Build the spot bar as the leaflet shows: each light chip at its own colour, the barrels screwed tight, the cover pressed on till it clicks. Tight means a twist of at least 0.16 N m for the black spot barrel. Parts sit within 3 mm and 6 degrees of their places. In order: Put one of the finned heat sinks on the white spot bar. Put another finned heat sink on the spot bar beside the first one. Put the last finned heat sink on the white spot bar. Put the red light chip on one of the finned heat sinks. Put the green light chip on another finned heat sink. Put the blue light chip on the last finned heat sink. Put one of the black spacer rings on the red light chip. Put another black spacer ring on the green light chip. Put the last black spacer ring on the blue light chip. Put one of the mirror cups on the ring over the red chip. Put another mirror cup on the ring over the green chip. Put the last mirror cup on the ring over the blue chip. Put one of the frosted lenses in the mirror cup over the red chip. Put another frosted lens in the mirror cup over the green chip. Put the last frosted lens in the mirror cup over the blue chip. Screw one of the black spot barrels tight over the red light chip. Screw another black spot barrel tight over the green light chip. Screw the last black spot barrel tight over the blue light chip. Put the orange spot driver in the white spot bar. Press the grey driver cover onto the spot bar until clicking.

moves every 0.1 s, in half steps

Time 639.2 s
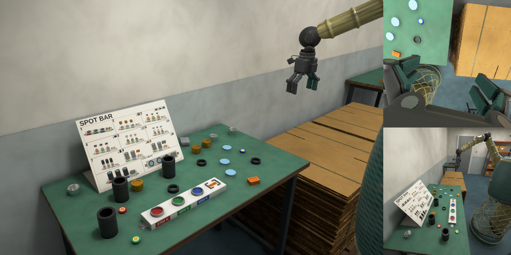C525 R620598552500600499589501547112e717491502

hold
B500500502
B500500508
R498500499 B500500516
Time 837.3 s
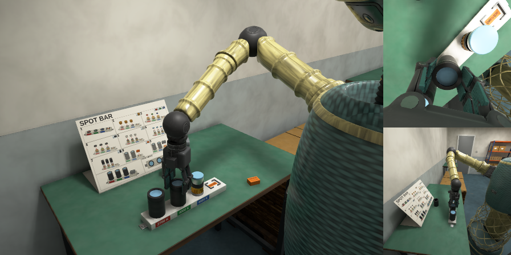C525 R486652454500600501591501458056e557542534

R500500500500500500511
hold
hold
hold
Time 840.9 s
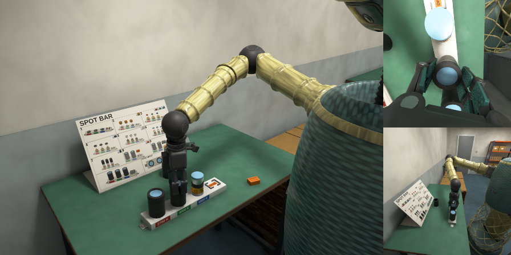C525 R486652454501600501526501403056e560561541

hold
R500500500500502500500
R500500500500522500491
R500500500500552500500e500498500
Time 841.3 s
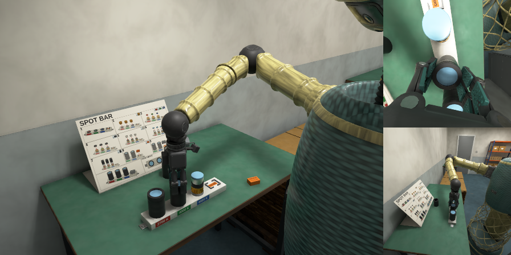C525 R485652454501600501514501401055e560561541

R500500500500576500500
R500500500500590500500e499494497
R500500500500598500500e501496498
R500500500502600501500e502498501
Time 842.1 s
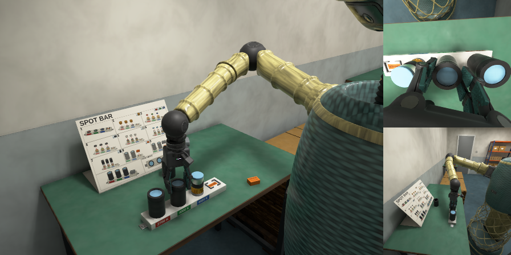C525 R486652455502600499406501467055e560558541

R503500499502598501500e503494499
R503500499502600501500
R503500499500600500500e503490499
R503500499502600501500
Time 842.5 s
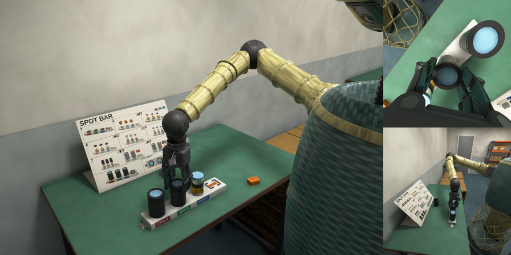C525 R486652454501600498413501550055e560556540

R503500499502602501500e501490498
R503500499502598501500
R503500499502588501500e499486494
R501500498500578500500
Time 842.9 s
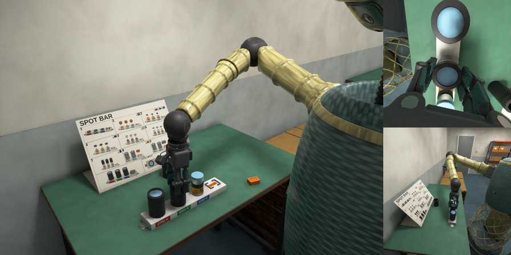C525 R486652454499600499464501593056e560553540

R501500498500550500500
R503500499500522500500
hold
hold
R503500499498506499514
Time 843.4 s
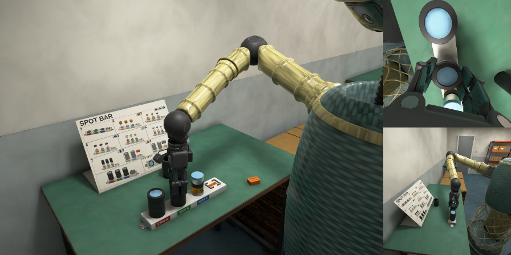C525 R486652454499600499476501597056e560552539

Re502510504
hold
hold
R498492499500496500500
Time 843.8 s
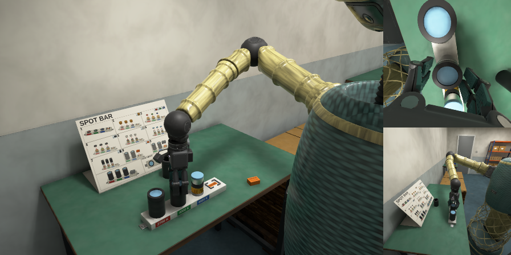C525 R486653455499600498478502598070e561553540

R498476499500482500500
R498458503501468498508
R496446514501456498500e521482504
R491446535502446501500e534492513
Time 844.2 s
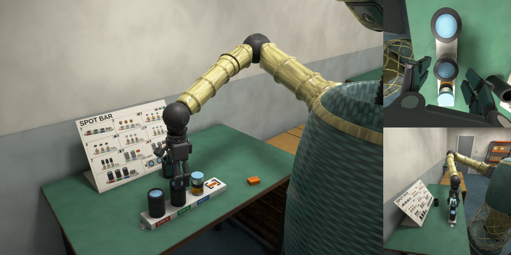C525 R485644456500600499457501590078e563549540

R484456564500436500500e544502520
R479470587501428498500e547514524
R477484595501424498500e544524524
R475494596502424501500e541526522
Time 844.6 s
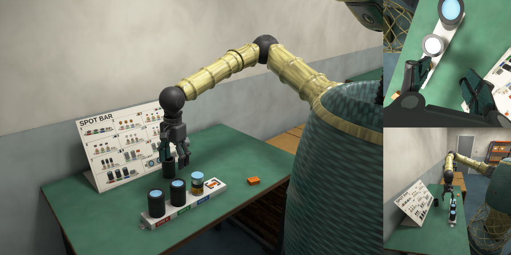C525 R481637473501600499417501555078e574552545

R475500596502424501500e534524518
R475506599503424499500e529526517
R476512597503424499500e523528515
R477522588502428501500e518528512
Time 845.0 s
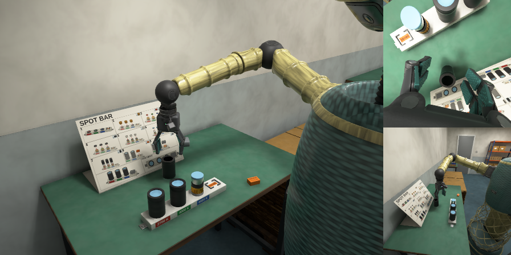C525 R476638495501600499400501500078e581558549

R481534572502436501500e511528509
R486538553502446501500e503528507
R493534529502462501500e498520503
R497526508502478501500e499512502
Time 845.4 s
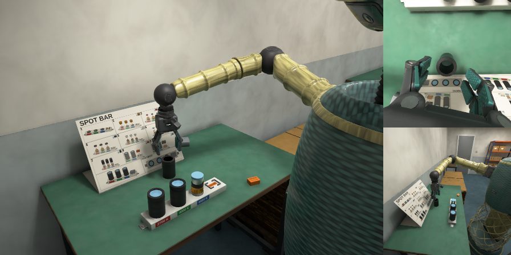C525 R473646508500600499408500461078e582564550

R498512499502490501500
hold
hold
hold
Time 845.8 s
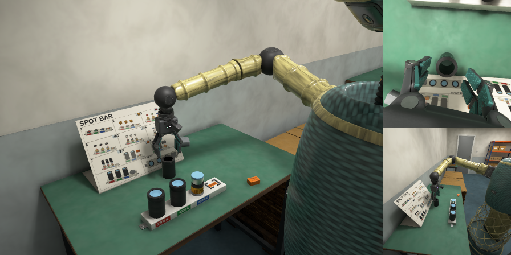C525 R473647508500600500410500457078e582565550

R501516498
R501534498
R501544498
R500546500e493524503
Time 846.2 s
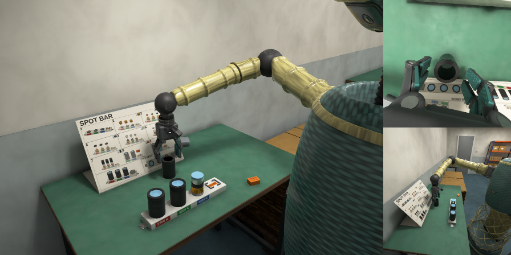C525 R473655507500600500410500457078e581567550

R500538500
R500526500500500500472
hold
R501502498
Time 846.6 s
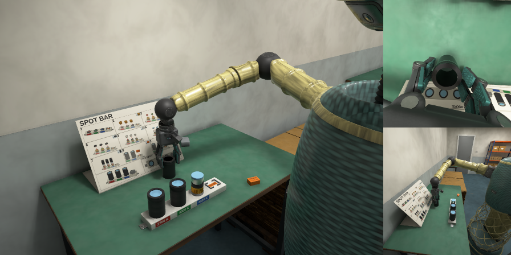C525 R473659508500600500410500457056e580570551

hold
hold
hold
R498496499500500500493
R498482499500496500500
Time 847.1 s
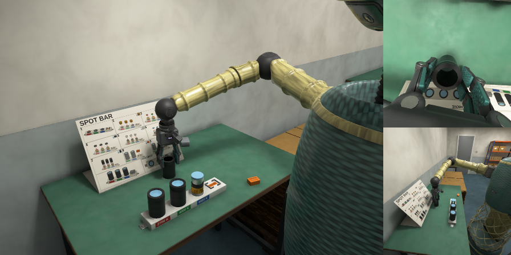C525 R473659508500600500410500457056e580570551

R502464497500488500500
R515442484500468500500e516482501
R529428471501446498500e527478503
R543426461501432498500e534472503
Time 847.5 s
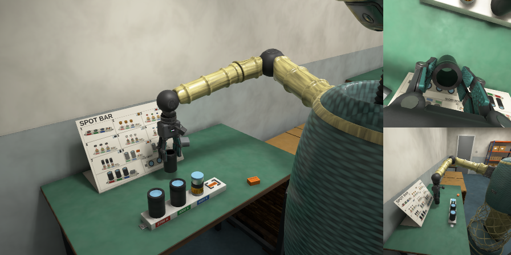C525 R476648504500600500423500437056e584566551

R552430451498428499500e540472505
R559438443498426499500e536482504
R562442443501426498500e536482504
R565446442499426497500e532482502
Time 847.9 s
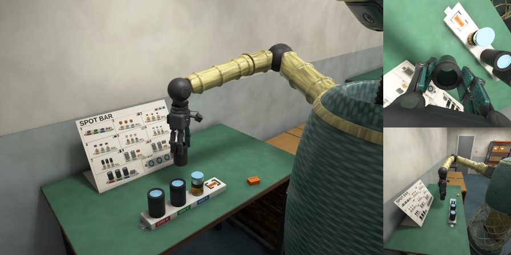C525 R487636495499600500462500408056e592561552

R564448439499426497500e529486503
R565454438498428499500e528488502
R565462438498430499500e524486499
R561480444499438497500e516496501
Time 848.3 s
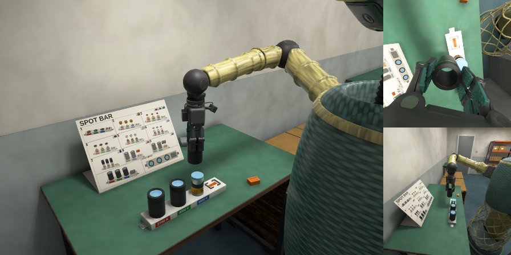C525 R501625481499600500516500401056e598557552

R549496456499448497500
R529512471499462497500
R513520484498476499500
R504516493498488499500
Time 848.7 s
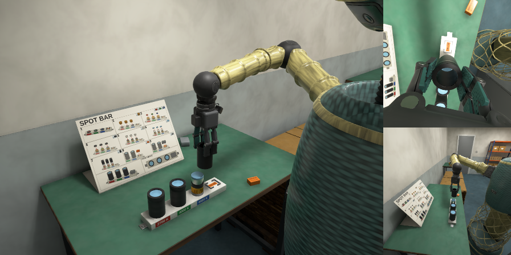C525 R510626473500600500550500413056e599558552

R501506498500496500500
R501500498
hold
hold
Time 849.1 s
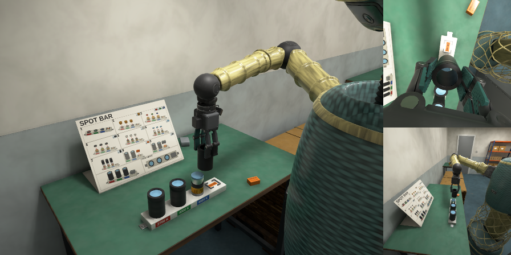C525 R511627473500600500553500415056e599559553

hold
R492500494
R482502488
R475504483
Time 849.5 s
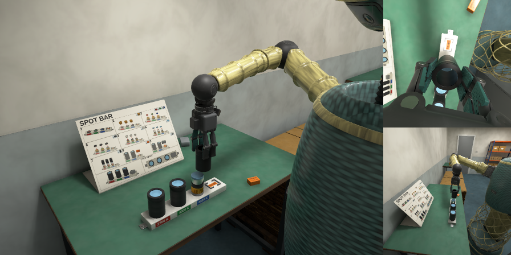C525 R508628471500600500553500415056e596558552

R473506482
R477508485e466506494
R482510488
R490510493
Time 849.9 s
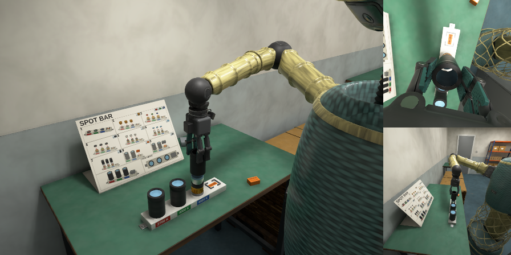C525 R503630468500600500553500415056e589558551

R498510496
R501510498
R500512500
R500512500
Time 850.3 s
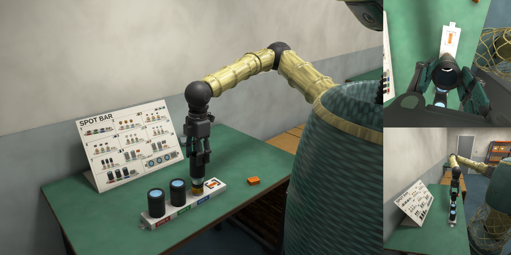C525 R503632468500600500552500415056e589559551

R500514500
R501520498
R501528498
R498536499
